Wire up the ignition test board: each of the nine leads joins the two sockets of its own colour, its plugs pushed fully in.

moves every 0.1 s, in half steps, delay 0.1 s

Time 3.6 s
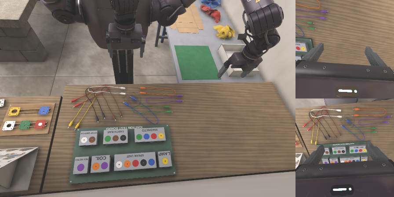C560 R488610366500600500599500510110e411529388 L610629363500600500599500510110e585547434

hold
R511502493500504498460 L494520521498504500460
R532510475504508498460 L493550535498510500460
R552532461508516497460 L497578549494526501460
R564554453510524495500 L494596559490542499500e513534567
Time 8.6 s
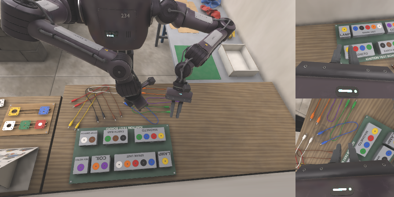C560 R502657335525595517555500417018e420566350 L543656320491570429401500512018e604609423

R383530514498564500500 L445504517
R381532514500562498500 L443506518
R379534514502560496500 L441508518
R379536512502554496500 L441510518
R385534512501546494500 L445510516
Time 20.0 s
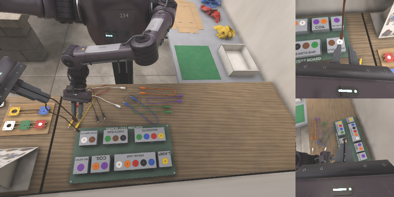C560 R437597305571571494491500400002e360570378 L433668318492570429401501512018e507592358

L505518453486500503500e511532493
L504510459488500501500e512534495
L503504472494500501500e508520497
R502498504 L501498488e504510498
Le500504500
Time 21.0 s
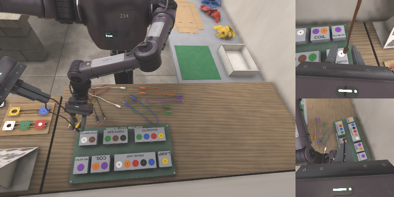C560 R437597304571571494491500400002e360570378 L434672305491562422401500512036e510598357

L500510502e500516500
L500510502
hold
L502500502
hold
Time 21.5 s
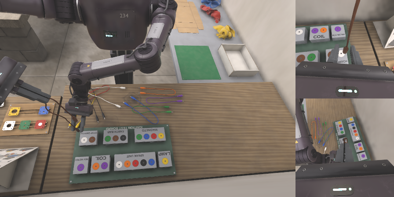C560 R437598304571571494491500400002e360570378 L434674305491562422401500512022e510600357

L502498504
hold
hold
R529506491 L527502489502500500500
R554516479 L554510477
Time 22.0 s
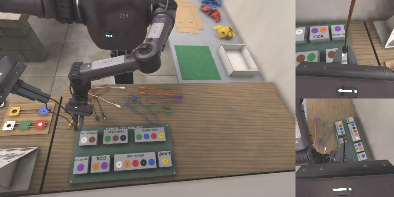C560 R437598304571570494491500400002e360570378 L434674305491562422401500512012e510600357

R562538474 L562528472504500500500
R552552479 L550544477504500500500
R527544491 L525540489504500500500
R506524501498500498500 L506522499
R497508506 L499508506
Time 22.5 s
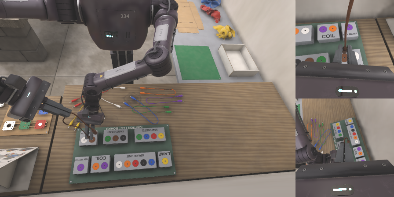C560 R449608298570571494491500400002e364573371 L446683298491565425401500512012e519601355

hold
hold
hold
hold
hold
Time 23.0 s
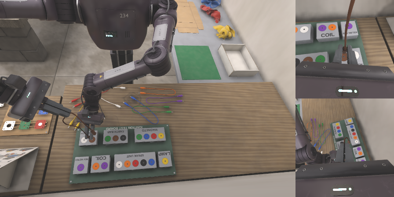C560 R449609299571570494491500400002e364574371 L446684299491565425401501512012e519602355

hold
hold
hold
hold
hold
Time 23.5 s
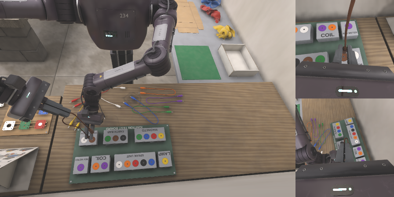C560 R448609299571570494491500400002e364574371 L445684299492565425401501512012e519602355

hold
hold
hold
hold
hold
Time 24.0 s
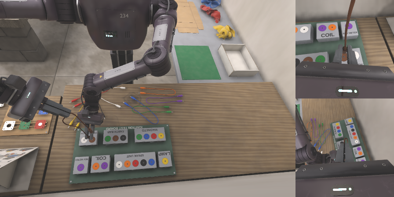C560 R449609299571570494491500400002e364574371 L446684299492565425401501512012e519602355

R502506504 L503512510
R503516506 L503524514
R503524506 L503524512
R503530506 L503520506
R505536508 L502518502
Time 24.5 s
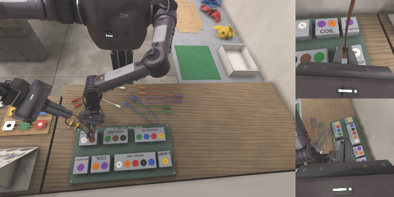C560 R449613299571570494491500400002e363575372 L446689301492565424401501512012e519604355

R503534508 L500518498
R503526506 L502518500
R503518506 L502518504e500518502
L504514504
R502502504
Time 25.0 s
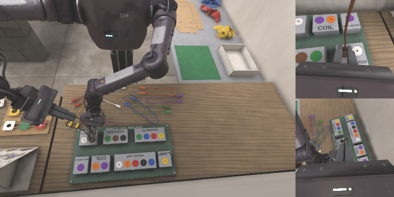C560 R449621300571570494491500400002e361579372 L446694300491565424401501512012e518607356

hold
hold
hold
hold
R504496502
hold
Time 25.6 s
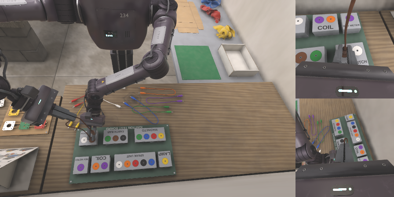C560 R449621300571570494491500400002e361579372 L446694300491564424401500512012e518607356

R504498502
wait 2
R502498502
L502508504
L502516502
L502524502
L502528502e500520502
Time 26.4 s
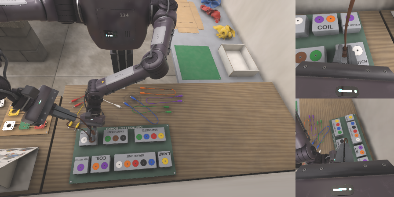C560 R449621300571570494491500400002e361579372 L445694300491564424401501512012e518608356

L504532502e502526504
Le500518502
L504524502
L504512504e508508499
L504504504e512508499
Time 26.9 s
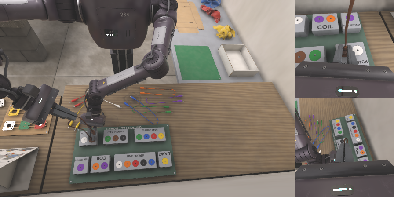C560 R449621300571570494491500400002e362579371 L445695300491563423401500511012e518610356

hold
hold
L502502504
hold
hold
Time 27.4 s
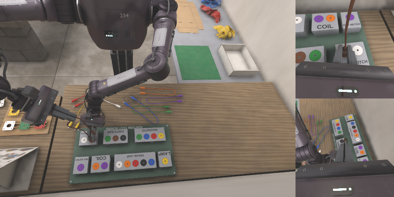C560 R449621300571570494491500400002e361579372 L445695300491564424401500512012e520611356

L504502504502500500510
L504502504502500500509
hold
hold
hold
L502500502500500500500
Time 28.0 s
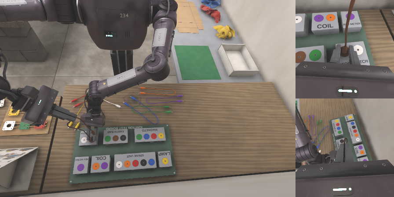C560 R449621300571570494491500400002e361579372 L446695300491565424401500512021e520611356

R504500504 L503488508
R509504505 L504472520
R515510509 L513456525
R521514512 L524448524
R525518512 L549444525502500500500
